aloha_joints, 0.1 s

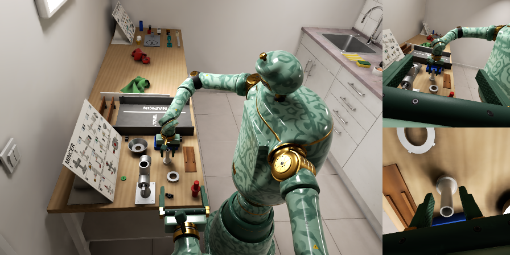R joints 82 35 -100 100 -132 90 -51, 452 -149 865, 0 -1 -100, 100 6 0, 44. L joints 41 85 -43 105 -26 81 -121, 397 281 1163, 6 -100 0, -100 -6 0, 110. Torso joints 346. Base. Camera 439 743 1811, -8 -76 -65, -100 3 8
[0.722, 1.490, -0.752, 1.835, -0.459, 1.412, -2.106, 1.00, 1.437, 0.602, -1.737, 1.745, -2.296, 1.569, -0.896, 0.40, 0.346, 0.000, 0.000, 0.000]

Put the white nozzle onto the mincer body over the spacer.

[0.722, 1.490, -0.752, 1.835, -0.459, 1.412, -2.106, 1.00, 1.436, 0.601, -1.737, 1.742, -2.295, 1.568, -0.897, 0.03, 0.346, 0.000, 0.000, 0.000]
